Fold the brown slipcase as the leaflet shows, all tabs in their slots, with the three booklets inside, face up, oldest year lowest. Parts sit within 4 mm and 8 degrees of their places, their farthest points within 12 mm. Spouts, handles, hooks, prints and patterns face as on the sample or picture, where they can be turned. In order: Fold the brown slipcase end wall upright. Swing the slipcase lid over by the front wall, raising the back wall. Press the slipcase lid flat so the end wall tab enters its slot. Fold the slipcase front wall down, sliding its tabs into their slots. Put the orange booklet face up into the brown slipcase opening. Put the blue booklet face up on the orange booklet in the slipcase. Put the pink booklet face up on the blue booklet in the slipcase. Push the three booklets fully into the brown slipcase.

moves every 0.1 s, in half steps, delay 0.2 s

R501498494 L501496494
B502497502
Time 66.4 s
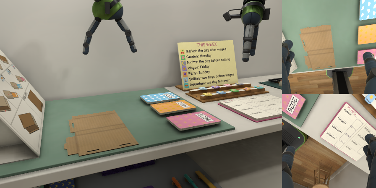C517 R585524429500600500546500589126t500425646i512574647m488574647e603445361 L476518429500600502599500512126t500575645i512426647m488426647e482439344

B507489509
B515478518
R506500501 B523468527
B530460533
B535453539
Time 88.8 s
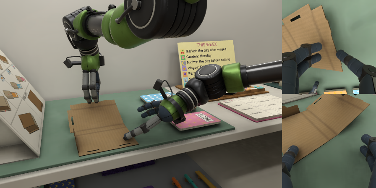C517 R497568399419549531529488595118t500431646i512567646m488567646e619507363 L462558427504599487504513599027t500523645i512479646m488479646e510494345

L508518484480478500500t500496500i500503500m500503500
L515490470493480505500t500495500i500504500m500504500
L516462461505484507500t500495500
L519442454510488507500t500495500i500504500m500504500
L522436448515494507500t500495500i500504501m500504501
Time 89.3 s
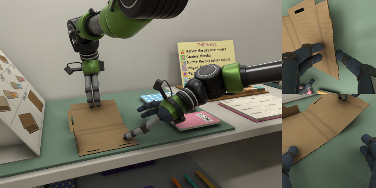C517 R497568399419549531529489595118t500431646i512567646m488567646e619507363 L463561426510596473491528595021t500519646i512481646m488481646e506486355

Rt500502500 L523440442515498507500t500494500i500504501
L525444435516500506500t500500499i500505500m500504500
L526452430519500506500t500502500i500506500m500506500
L529460423520500508500i500506500m500506500
Rt500502501 L529472423522500506500i500506500m500505500
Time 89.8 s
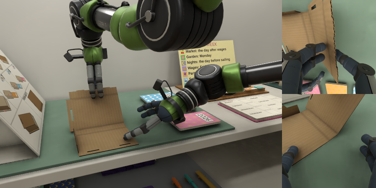C517 R497568399419549531529488595118t500431645i512567646m488567646e619507363 L467549416506598483486518597011t500515646i512487647m488486647e515498340

L529480427523500508500i500506500m500506500
L526488437523500508500t500498499i500502499m500501499
L523494447523500508500t500494498i500503498m500503498
L520500459520500508500t500490496i500505497m500505497
L514502468516500506500t500487494i500508496m500508496
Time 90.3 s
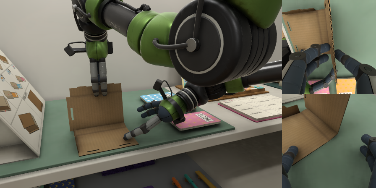C517 R497568399419549531529488595118t500431645i512567646m488567646e619507363 L472544403501600498486502599006t500517646i512494647m488493647e526506323

L508502480t500491496i500506497m500505498
Rt500502502 L505502489t500492497i500508497m500504499
Lt500491497i500509496m500503499
hold
hold
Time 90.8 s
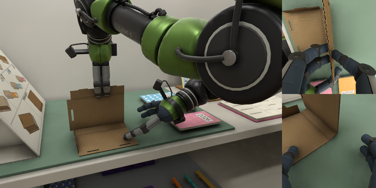C517 R497568399419549531529488595118t500431645i512567646m488567646e619507363 L474545398497600506485493599000t500512644i512495646m488498644e532509314

Li500510496m500504499
hold
Rt500502500 L502502496507500503500m500504498
L503502490511502505500
L508504477516502506500
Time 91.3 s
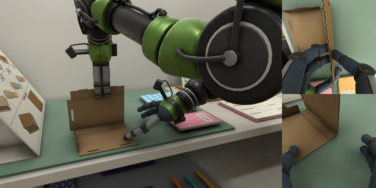C517 R497568399419549531529488595118t500432646i512567646m488567646e619507363 L474545398497600507485493599000t500512644i512495646m488499644e533509313

L513502466516502506500
L513500463513500505500
L513496466511500505500
L511494467508500504500
L513494463507500503500
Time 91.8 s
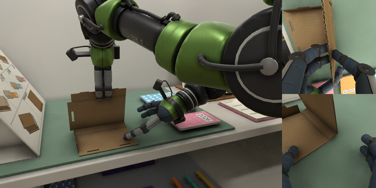C517 R497568399419549531529488595118t500432645i512567646m488567646e619507363 L475545394494599516486484598000t500512644i512495646m488499644e538510307

L515494460507500503500
L516498454507500503500
L518502453507500503500
L518506453507500503500
L516508457507500503500
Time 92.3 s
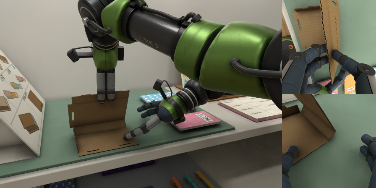C517 R497568399419549531529488595118t500431645i512567646m488567646e619507363 L478545387492598521486479597000t500512644i512495646m488498644e545510300

L513510463
L510506476
Li500511495m500505498
hold
hold
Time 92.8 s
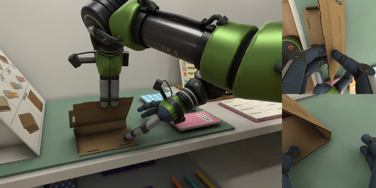C517 R497568399419549531529488595118t500431645i512567646m488567646e619507363 L480546380491597524486475596000t500512644i512494646m488498644e552509294

hold
L500498497
L501500494
hold
L500498497501502502500t500494498i500509496
L494494502504510502500t500498499i500503498m500502499
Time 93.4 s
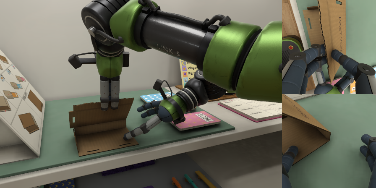C517 R497568399419549531529488595118t500431645i512567646m488567646e619507363 L481547379491597524486475596000t500512644i512495646m488498645e553509293

L488494504506520505500t500501500i500499500m500499500
Rt500502501 L477496502510532510500t500502500i500498500m500497500
L467502499511540512500t500499500i500500499m500499500
L457510494513544515500t500500499i500499499m500498500
L449518490513546515500t500503499i500497499m500496500
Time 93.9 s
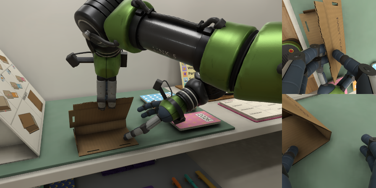C517 R497568399419549531530488595118t500431645i512567646m488567646e619507363 L479546380490595528497471596003t500515645i512492647m488497645e552509294

L441524486513546515500t500510500i500486500m500486501
L437530484513546515500t500507501i500489500m500489502
L436536482515546514500t500513501i500486500m500486502
L438540483515546514500t500511500i500494500m500490501
L446542482515544514500t500513499i500494500m500490500
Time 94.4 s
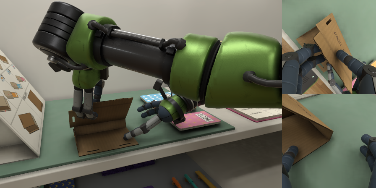C517 R497568399419549531530488595118t500431645i512567646m488567646e619507363 L469550378492592539529465589022t500523645i512482646m488486646e546510301

L453542487512542513500t500511499i500495500m500491500
L465540488511534512500
L477536489507526510500t500504500
L490532490t500500501
L500526490t500498501
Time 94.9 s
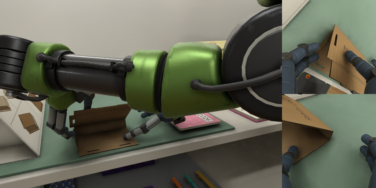C517 R497568399419549531529488595118t500431646i512567646m488567646e619507363 L460557376496587548553461575048t500539645i512474646m488474646e534509306

L506522491t500496501
L507516493t500495500
Lt500494500
L503506498500500500500t500494500
Lt500494500
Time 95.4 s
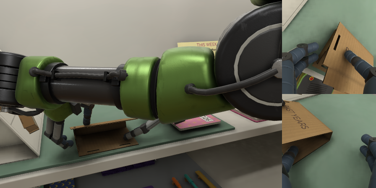C517 R497568399419549531529488595118t500432646i512567646m488567646e619507363 L460562374497586550559461571048t500538645i512473646m488473646e532509306

hold
Lt500496500
hold
hold
hold
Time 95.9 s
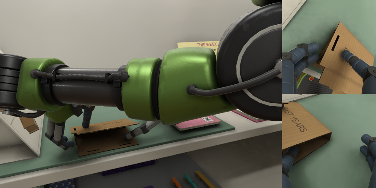C517 R497568399419549531529488595118t500431646i512567646m488567646e619507363 L460562373497586550559461571043t500533646i512473646m488473646e532509306

L498502501
hold
hold
Lt500500499
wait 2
L503504500497502502500
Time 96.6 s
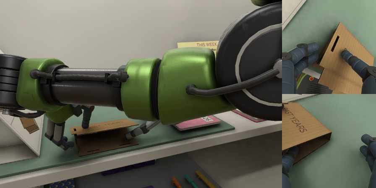C517 R497568399419549531529488595118t500431646i512567646m488567646e619507363 L460562374497586550559461571042t500532645i512473646m488473646e532509306

L506506501493504505500
L508506501492506506500t500500501
L508506501
L510504503495504503500t500501501
L510504503
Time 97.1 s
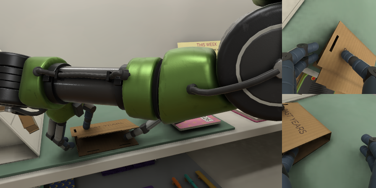C517 R497568399419549531529488595118t500432646i512567646m488567646e619507363 L461563374496588548561464571042t500532645i512473646m488473646e533509306

L511504505
L511504505t500497500
L511504505t500495499i500503499m500504499
L512504503t500490498i500507499m500508499
L512504503t500487497i500510498m500512498
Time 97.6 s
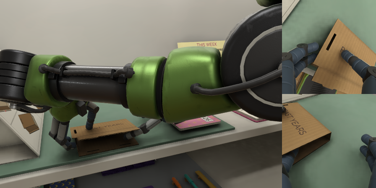C517 R497568399419549531529488595118t500432646i512567646m488567646e619507363 L462563374495588547562466570043t500532646i512473646m488471647e534509306

L514504502t500488497
Lt500491498i500506499
Lt500496499i500505499m500509498
L508504501t500499500i500503499m500508498
Lt500501501i500502500m500506499
Lt500502501i500501500
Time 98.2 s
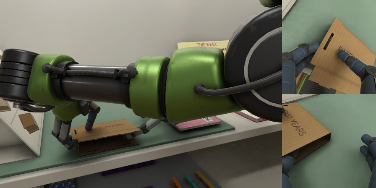C517 R497568399419549531529488595118t500432646i512567646m488567646e619507363 L463563375495588547562466570035t500525644i512475646m488471647e535509306

Rt500501501 Lt500503501m500505499
Lt500503501
R503522500 L504504499t500503501i500500499m500504500
R503520500510500493500 L501506494t500504501i500498500m500502500
R506510501t500501500 L497506492t500504501i500496500m500500499
R511498502t500501500 L494506492497498502500t500505500i500495500m500498499
R521492505t500501500 L491506491493498505500t500505500
R530492508 L490508490491500509500m500498500
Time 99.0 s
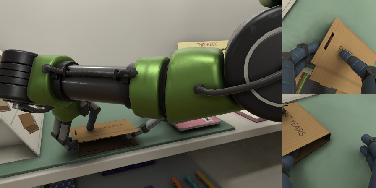C517 R497568399419549531529488595119t500431646i512567646m488567646e619507363 L463564374495588547562466570042t500530645i512472647m488470647e534509306

R529500509 L493506490490500510500
R521508505 L496506491488500511500
R511518502 L498506494488500511500
R507526500 L499506496488500511500t500498500
R506528498 Lt500497500
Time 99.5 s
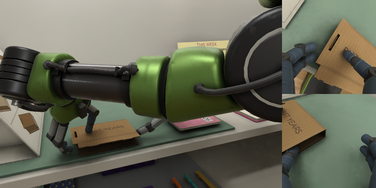C517 R500567400420550533529485594118t500432646i512567646m488567646e623508362 L461565372491590542564473572050t500536645i512468647m488468646e535510306

R506530498 L500508500t500496500
Lt500495500
Lt500494500
Lt500493500
Lt500493500
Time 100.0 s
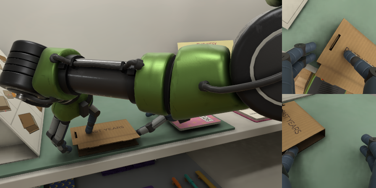C517 R500568401419549532529488595118t500431645i512567646m488567646e622507362 L461564372487591539565478573051t500537645i512468647m488468646e536509305

Lt500492500
Lt500492500
L499508498t500497500i500494500m500494500
L495500496t500508500i500486500m500486500
L492488496496498501500t500519500i500478500m500478500
L496472501496492498500t500530499i500475500m500475500
L500458507495484496500t500524499
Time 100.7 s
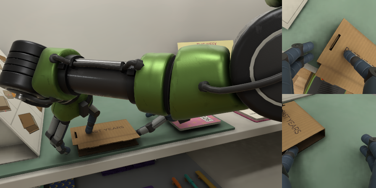C517 R500568401418549531529489595118t500431645i512567646m488567646e622507363 L461564372487591538565478573061t500538646i512461647m488460646e536510305

L509460513494474492500t500512499
L517468517492464489500t500502500
L521478522491458487500
L524482523490456485500
L525486524490454485500t500499500
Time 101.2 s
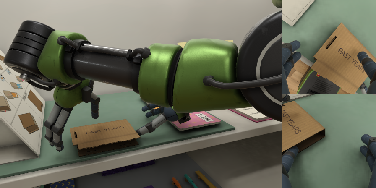C517 R500568401418549531529489595118t500432645i512567646m488567646e622508363 L462558373486594533553479582107t500564645i512439647m488439646e538510305

L523488525492454486500
L525492524492454486500
L526496523492454486500
L529500523491454484500
L529506523490454485500
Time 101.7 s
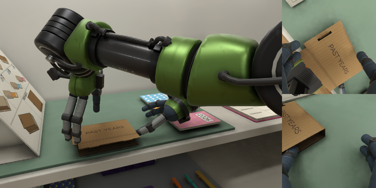C517 R500568401418549531529489595118t500432645i512567646m488567646e622507363 L466556378487597522523481595106t500562646i512439647m488439646e542510303

Rt500501501 L530508521490454485500
L531510520490454485500
L530512518492454486500
L530512515492454486500
L529512513492458486500
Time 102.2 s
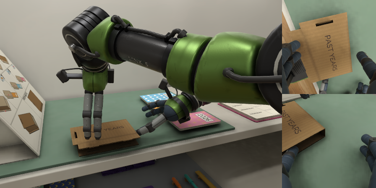C517 R500568401418549531529489595118t500431646i512567646m488567646e622507363 L472557382492599512492488599106t500562646i512439647m488439646e543510302

L525512511492462489500
L517518507494474492500
L510526503
Rt500501500 L504530502
L500530503502498499500
